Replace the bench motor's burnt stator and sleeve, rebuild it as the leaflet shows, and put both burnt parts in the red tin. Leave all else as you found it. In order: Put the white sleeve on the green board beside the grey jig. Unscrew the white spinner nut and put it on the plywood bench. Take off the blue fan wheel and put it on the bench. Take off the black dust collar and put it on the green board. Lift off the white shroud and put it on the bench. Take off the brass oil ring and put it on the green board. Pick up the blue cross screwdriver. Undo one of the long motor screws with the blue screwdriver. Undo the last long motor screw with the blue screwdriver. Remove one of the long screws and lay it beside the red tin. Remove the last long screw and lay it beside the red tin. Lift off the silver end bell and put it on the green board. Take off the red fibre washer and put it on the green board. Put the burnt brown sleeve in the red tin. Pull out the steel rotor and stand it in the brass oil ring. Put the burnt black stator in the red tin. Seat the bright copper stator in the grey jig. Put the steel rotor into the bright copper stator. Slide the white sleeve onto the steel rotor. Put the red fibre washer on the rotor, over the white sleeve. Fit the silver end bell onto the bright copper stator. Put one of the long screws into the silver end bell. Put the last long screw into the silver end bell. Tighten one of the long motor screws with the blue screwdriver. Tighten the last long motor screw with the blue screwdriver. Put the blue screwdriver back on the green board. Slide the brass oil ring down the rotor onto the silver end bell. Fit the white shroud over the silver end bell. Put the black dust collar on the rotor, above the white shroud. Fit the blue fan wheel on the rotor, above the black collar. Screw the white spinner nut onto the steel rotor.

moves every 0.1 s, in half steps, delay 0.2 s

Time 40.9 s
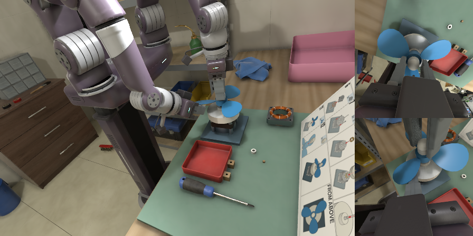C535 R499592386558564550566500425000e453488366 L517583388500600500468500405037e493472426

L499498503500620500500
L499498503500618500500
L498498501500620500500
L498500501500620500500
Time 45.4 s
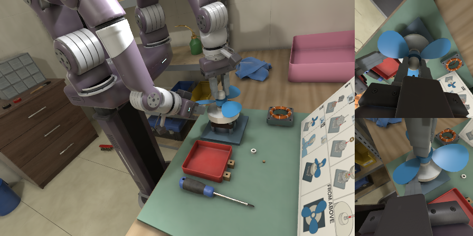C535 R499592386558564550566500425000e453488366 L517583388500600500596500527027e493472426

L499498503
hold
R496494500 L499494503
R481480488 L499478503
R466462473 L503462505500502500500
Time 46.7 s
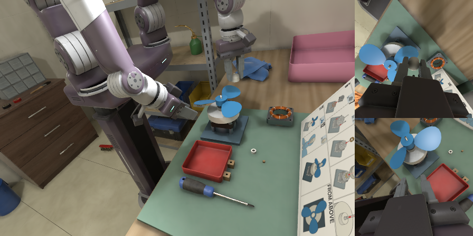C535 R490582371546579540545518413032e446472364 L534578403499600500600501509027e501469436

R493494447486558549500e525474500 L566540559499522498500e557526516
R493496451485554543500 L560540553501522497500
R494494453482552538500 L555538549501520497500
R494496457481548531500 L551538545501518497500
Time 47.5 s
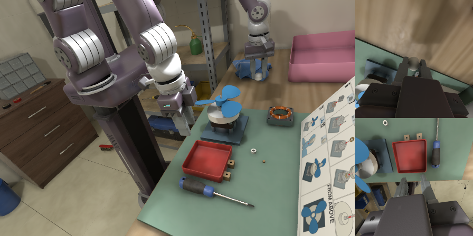C535 R487580349502600503458503409032e461460364 L562595426500600500597500476027e524483446

L568548560501524497500
L561556551501520497500
L547570542499516498500
L529570527501510497500
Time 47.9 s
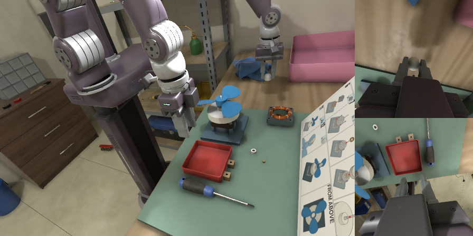C535 R487580348500600500455500411032e461460364 L574603437499600500593501462027e531492451

L511560512
L501544502
L497534499499500498500
L497520499
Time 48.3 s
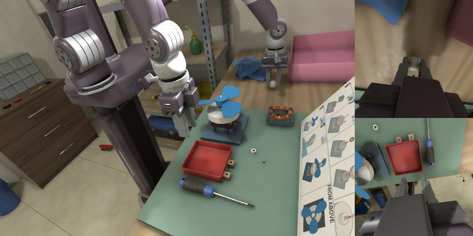C535 R487580348500600500455500411032e461460364 L581618443499600500589501455027e538508454

hold
hold
L498502501500500500510
L498502501500500500509
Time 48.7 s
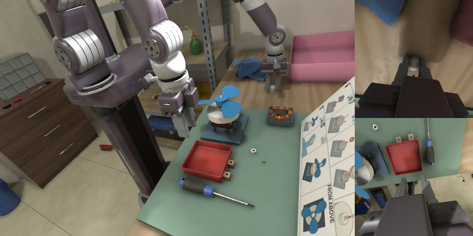C535 R487580348500600500455500411032e461460364 L581622443500600500589500455027e538510454

hold
hold
L497486499
L497450499
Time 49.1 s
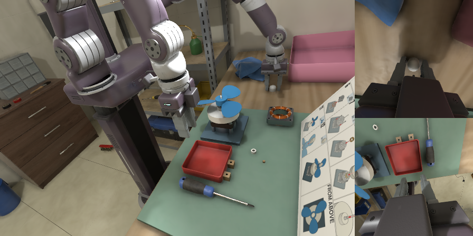C535 R487580348500600500455500411032e461460364 L581622443500600500589500455037e538510454

L492418493500506500514
L470412476500524500500
L446424457500544500500
L431434443500556500500
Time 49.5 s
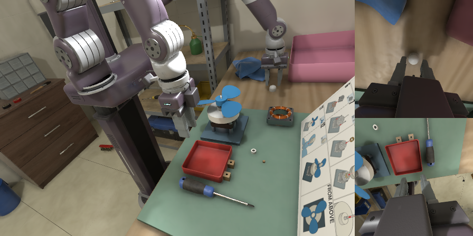C535 R487580348500600500455500411032e461460364 L581613442500600500589500454041e536502454

L425442437501562502500
L426444434501564502500
L425444437499564503500
L425442437499564503500
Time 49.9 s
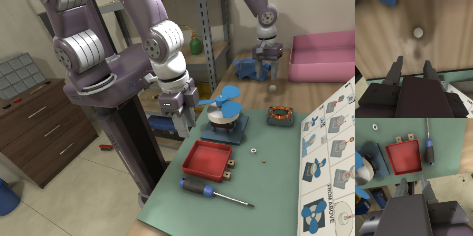C535 R487580348500600500455500411032e461460364 L568599431501600500566499425050e527487448

L424444435501564502500
L424448435501564502500
L421452434499566503500
L418462432499568503500
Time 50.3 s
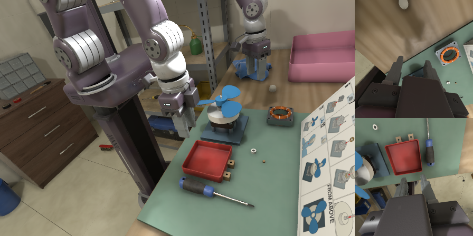C535 R487580348500600500455500411032e462460364 L553587418501600500526500403050e515476441

L417470430499570503500
L416476428501572502500
L415480426499574503500
L416482428499574503500
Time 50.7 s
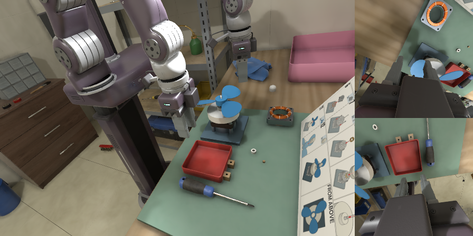C535 R487580348500600500455500411032e462460364 L537579403501600500478500403050e503469435

L427484436498564501500
L456490463498538501500
L482496489
hold
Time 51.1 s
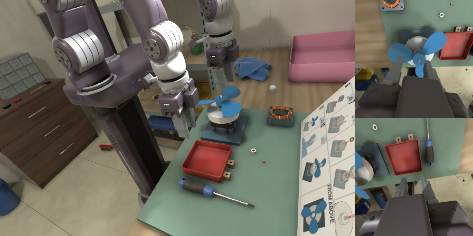C535 R487580348500600500455500411032e462460364 L519575387501600500430501428050e492468428

hold
L499534503500492500500
L499564503500486500500
L499558503
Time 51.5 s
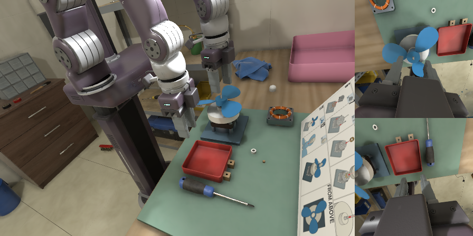C535 R487580348500600500455500411032e462460364 L518576387500600500429500430050e493469427

L501532502
L499514503
hold
hold
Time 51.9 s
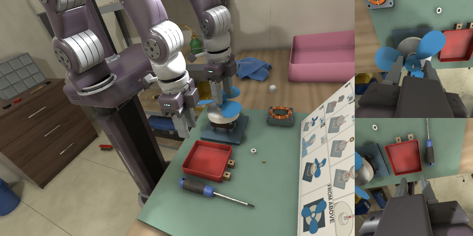C535 R487580347500600500455500411032e461460364 L518586387500600500433500426050e495474424

L498498501500500500460
L498500501500500500460
L499500503500500500460
L499500503500500500490
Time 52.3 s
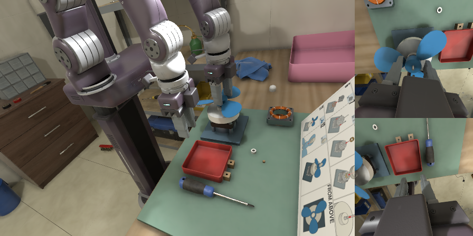C535 R487580348500600500455500411032e461460364 L518587387500600500433500426048e495474424

L499500503500500500490
L499500503500500500490
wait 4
L499492503
L499484503
L498478501
L498472501
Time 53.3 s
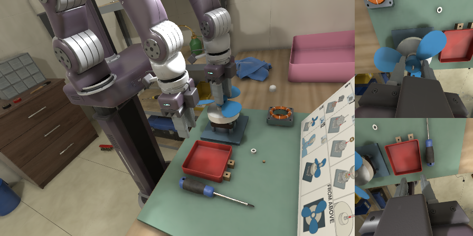C535 R487580348500600500455500411032e462460364 L518586387500600500433500426039e495474424

L499448503
R502498508 L502426508
R521496534 L516440537
R544494562 L532476569
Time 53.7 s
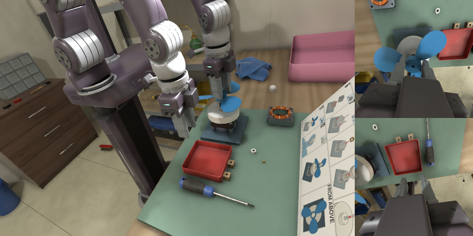C535 R487580348500600500455500411032e461460364 L518580387500600500433500426039e494470426

R556494579 L543512588
R560494581 L545536592
R557494580 L542552587
R555494577 L539560581
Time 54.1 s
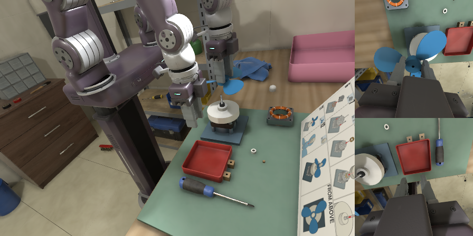C535 R494580358500600500455500411032e466460370 L524574398499600500433499426039e495464435

R555494577 L536566581
R556494579 L536566581
R557498580 L538566580
R551502574 L538568580
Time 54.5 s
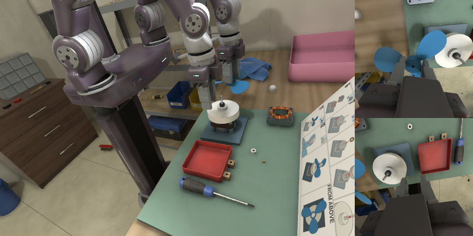C535 R508579376500600499455499411032e472462383 L534588417499600500433499426039e508472441

R531502547 L538568580
R513500518 L536568576
L529574564
R497498499 L523578549
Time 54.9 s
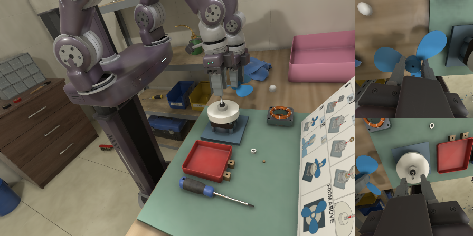C535 R517579387500600499455499411032e476465388 L541601432499600500433499426039e517479445

L512554530
L502522512
L499514503
L497520499
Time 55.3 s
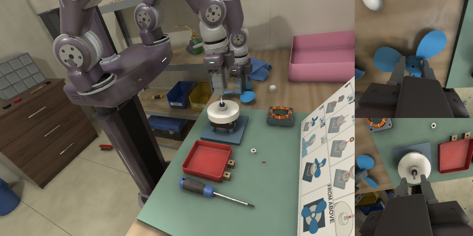C535 R517579388500600500455500411032e476465388 L547615442499600500433499426039e526491450

L497516499
hold
hold
hold
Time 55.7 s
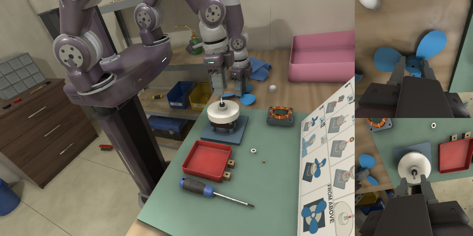C535 R517579388500600500455500411032e476465388 L547619443500600500433500426039e527494450

hold
hold
R496498498 L499498498
L498498497
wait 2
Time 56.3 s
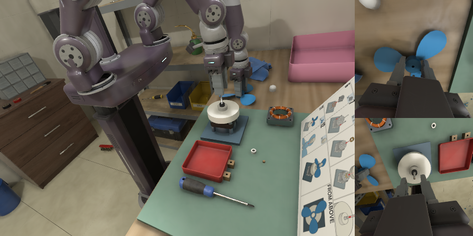C535 R517579388500600500455500411032e476465388 L547619443500600500433500426039e527494450

hold
L498502501
hold
L498504501
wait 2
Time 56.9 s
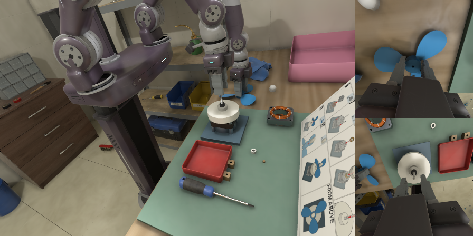C535 R517579387500600500455500411032e476465388 L547619442500600500433500426039e527495450

R498520501 L498504501500500500510
R496542500 L498504501500500500509
R496554500
R496550500 L499494498
R494538501 L497472499
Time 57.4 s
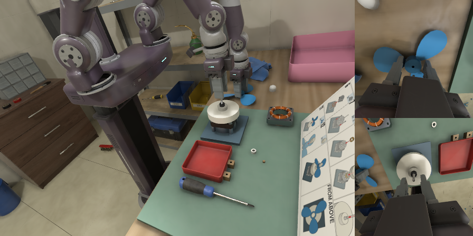C535 R516583388500600500455500411032e478468388 L547620443500600500433500426049e527495450

R496526500 L496444498500498500500
R497512499 L489420488500490500500
R496504500500500500468 L483410475500482500503
L480406468500478500500
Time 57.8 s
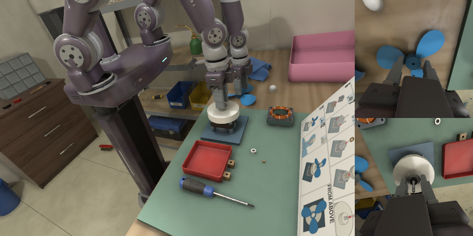C535 R516592388500600500455500411032e483473388 L547614442500600500434500425048e525490450

L479406466498476501500
L479404466499476503500
L480412468501478502500
L485444478501486502500
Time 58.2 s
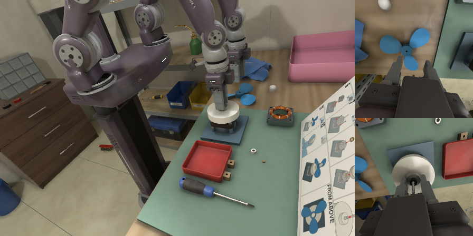C535 R516593388500600500455500411030e483474388 L543592436501600500447500415051e512471450

L492478491
L497496499499498503500
hold
hold
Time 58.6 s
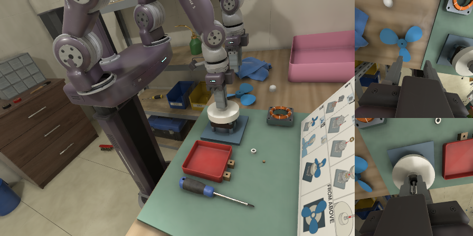C535 R516593388500600500455500411017e483474388 L541583432500600500454500411051e507466450

R497498499 L497498499
hold
hold
R497466499
R497434499
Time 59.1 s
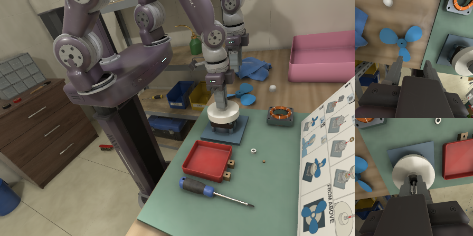C535 R516593388500600500455500411017e483474388 L541583432499600500455499411051e508466450

R497418499
R494424497 L493496495
R476456477 L479494466
R454496455 L464490436
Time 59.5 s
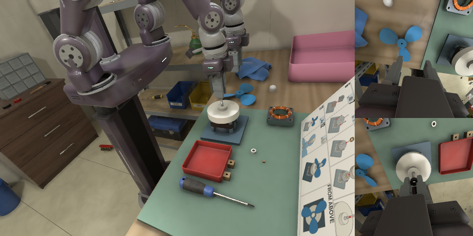C535 R516580388501600500455500411017e477467388 L541583432499600500455499411051e508466450

R439524438 L455488417
R435538433 L452486415
R433544434 L453486416
R431544435 L453486416
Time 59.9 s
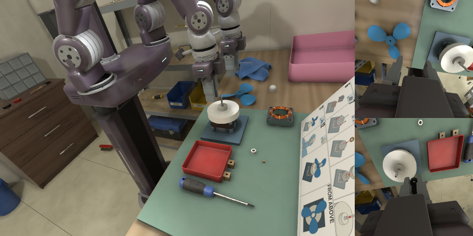C535 R507580378500600501455501411017e472462383 L534581419500600500455500411051e503466444

R432542437 L453488416
R434542436 L453490416
R433544434 L453496416
R433546434 L454502423
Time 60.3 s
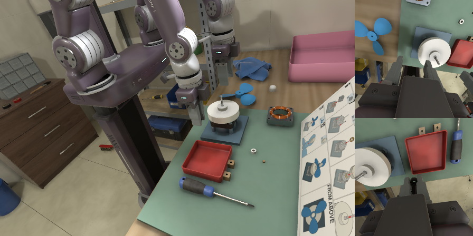C535 R491591363500600501455501411017e472467370 L523578399500600500455500411051e496466433

R433546434 L471502450
R434544436
R434548441e489542416 L498500501e502504499
R438554443e486550414 Le500502500
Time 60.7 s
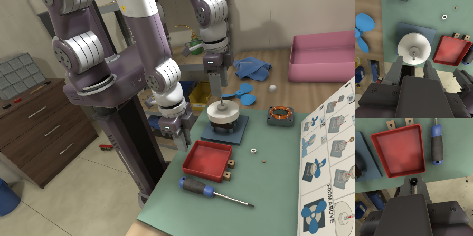C535 R479600351500600501455501411017e470472359 L517579388500600501455500411051e493469427

R449568451e488566422
R461574460
R478560481
R491538496
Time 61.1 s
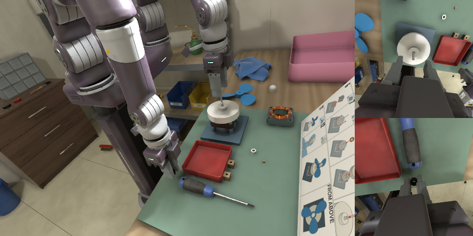C535 R468613339500600502455501411017e467484341 L517579388499600500455500411051e493469427

R499516503
hold
R499502503498500501500
hold
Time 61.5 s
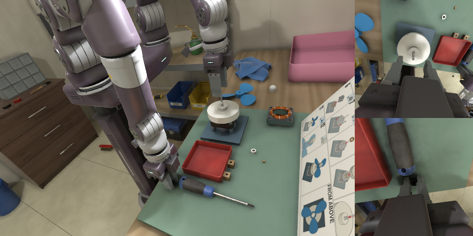C535 R466620338500600501455501411017e467493336 L517579388499600500455499411051e493469428

L498498501
hold
hold
hold
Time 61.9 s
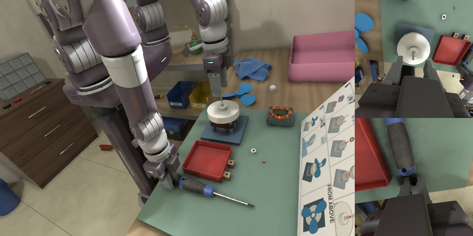C535 R466620338500600500455500411017e467493336 L517579388499600500455500411051e493469427

L499498503
L500498504
hold
hold
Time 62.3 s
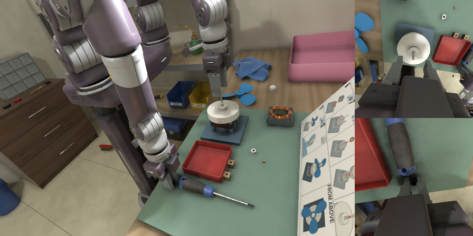C535 R466620338500600500455500411017e467493336 L517579388499600500455500411051e493469428

hold
R499502503500500500510 L498526501
R499502503500500500509 L501552502
L501566502
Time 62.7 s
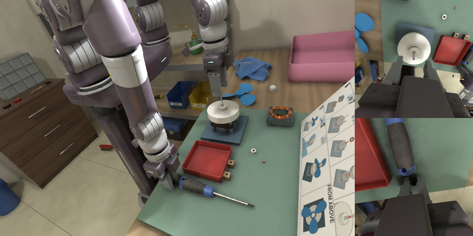C535 R466620338500600500455500411017e467493336 L517579388499600500455499411051e493469428

R500496500 L501562502
R500476500 L499546503499500498500
R499452503 L499528503
R499438503 L498512504
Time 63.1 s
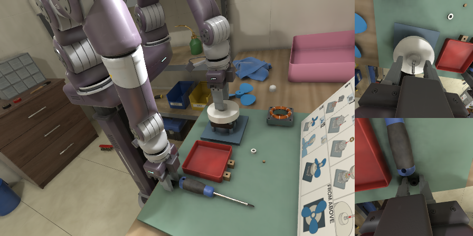C535 R466619338500600500455500411026e467493336 L517593388499600500455500411051e496477423

R501436506500500500527 L498504504500500500460
R516430521 L499498503500500500460
R534422536 L499498503500500500460
R543420547e492430580 L499498503500500500490e502500499
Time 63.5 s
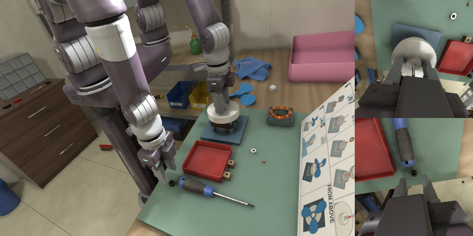C535 R467605339500600500455500411053e464478343 L517595388500600500455500411034e497480421

R546420550 L499498503500500500490e501498497
R549420550500500500500 L499498503499500498490
R546426550
R529454534
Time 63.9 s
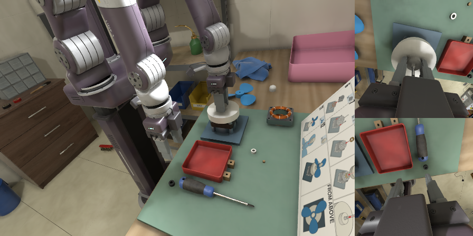C535 R475590347500600499455499411053e463467356 L517595388500600500455500411033e497480421

hold
hold
hold
hold
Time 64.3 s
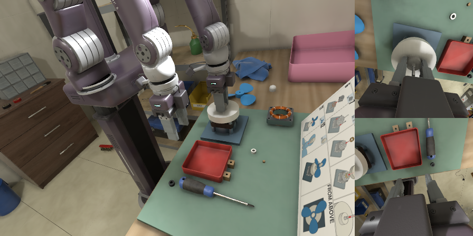C535 R480583352500600500455500411053e461460365 L517595388500600500455500411033e497479421

hold
R500498504
hold
R500498504
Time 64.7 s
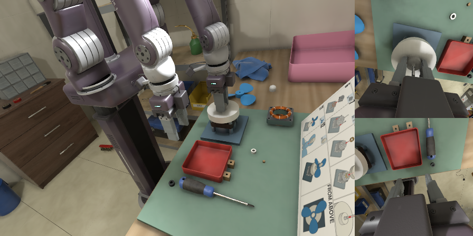C535 R480583352500600500455500411053e461460365 L517595388500600500455500411033e497479421

hold
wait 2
L499494503
L499486503
L499480503
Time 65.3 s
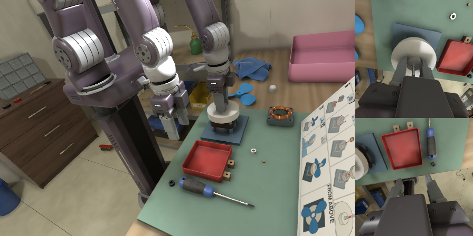C535 R481583352500600500455500411053e461460365 L517595388500600500455500411033e497479421

L498472501
L498442501
L500408500
L499390503
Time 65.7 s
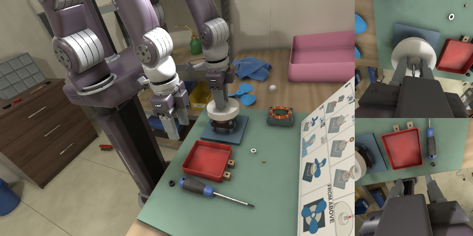C535 R481583352500600500455500411053e461460365 L517590388500600500455500411033e495474424

R504496507 L504394507501500502500
R526492529 L530434517
R552490556 L561480530
R566488568 L580518540
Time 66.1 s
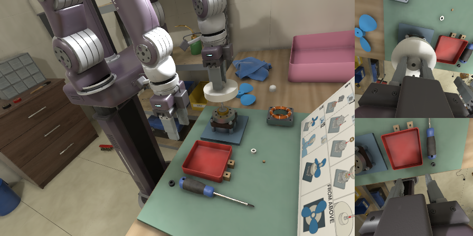C535 R481582353500600500455500411053e462459367 L518569388500600499455500411033e491464432

R570488571502500499500 L586536543
R568488572 L582548543
R565486571 L577552539
R564488572 L577554539
